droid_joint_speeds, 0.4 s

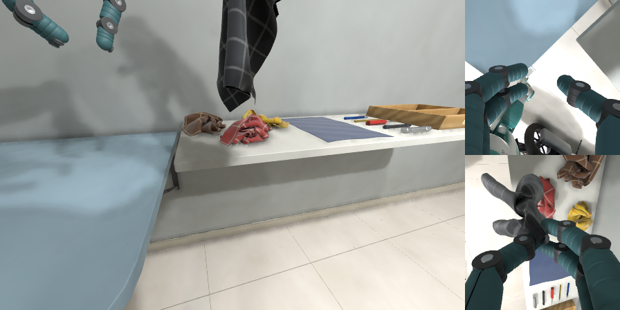R joints 137 61 -71 87 104 -104 59, 521 -143 393, 31 -1 -95, 95 0 31, 0, tips 0 -6 146, 12 6 149, -12 2 146. L joints 130 59 -86 101 -66 88 18, 468 96 225, 0 -1 -100, 64 -77 1, 30, tips 0 24 146, 12 -23 146, -12 -23 146. Torso joints 424. Base. Head -15 25. Camera 191 -24 169, 87 -23 -42, -26 -97 0

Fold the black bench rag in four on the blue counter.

[0.00, 0.00, 0.00, 0.00, 0.00, 0.00, 0.00, 1.00, 0.000, 0.000, 0.000, 0.000, 0.000, 0.000, 0.000, 0.000, 0.000, 0.00, 0.01, 0.00, 0.01, 0.00, 0.00, 0.00, 0.76, 0.000, 0.000, 0.000, 0.000, 0.000, 0.000, 0.000, 0.000, 0.000, 0.000, 0.024, 0.110, 0.123, 0.00, 0.00]
